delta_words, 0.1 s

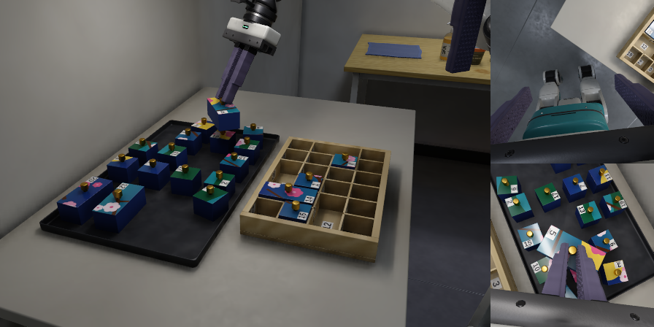R -46 334 924, -41 86 -31, -62 -1 78, 13. L 243 122 378, 0 100 0, -38 0 92, 128. Base. Camera 484, 0 48 88, 100 1 0

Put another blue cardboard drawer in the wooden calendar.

R right 60 down 1 near 21 ccw 14 close 13 L right 0 tipaway 0 B500500500
